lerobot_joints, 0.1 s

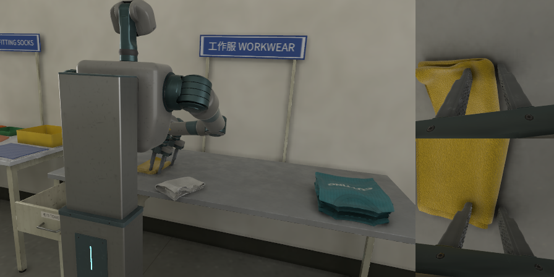R joints 67 2 -94 75 -108 66 76, 584 157 820, 1 25 -97, -3 -97 -26, 45. L joints 78 5 -113 43 87 -74 -139, 756 151 820, 1 26 -97, -3 -97 -26, 46. Torso joints 796. Base. Camera -850 -551 1375, 94 26 -22, 28 -96 5
{"right_j1.pos": 67.0, "right_j2.pos": 1.8, "right_j3.pos": -93.5, "right_j4.pos": 74.6, "right_j5.pos": -108.0, "right_j6.pos": 65.8, "right_j7.pos": 76.2, "right_grip.pos": 35, "left_j1.pos": 78.2, "left_j2.pos": 5.0, "left_j3.pos": -113.2, "left_j4.pos": 42.6, "left_j5.pos": 87.5, "left_j6.pos": -74.3, "left_j7.pos": -139.5, "left_grip.pos": 36, "t1.pos": 795.7, "forward.pos": 0.0, "left.pos": 0.0, "turn_left.pos": 0.0}

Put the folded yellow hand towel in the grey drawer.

{"right_j1.pos": 66.3, "right_j2.pos": 2.4, "right_j3.pos": -92.9, "right_j4.pos": 74.9, "right_j5.pos": -108.0, "right_j6.pos": 64.1, "right_j7.pos": 75.5, "right_grip.pos": 32, "left_j1.pos": 78.0, "left_j2.pos": 4.3, "left_j3.pos": -114.1, "left_j4.pos": 41.9, "left_j5.pos": 86.6, "left_j6.pos": -74.9, "left_j7.pos": -138.9, "left_grip.pos": 32, "t1.pos": 795.4, "forward.pos": 0.1, "left.pos": 0.0, "turn_left.pos": 0.0}
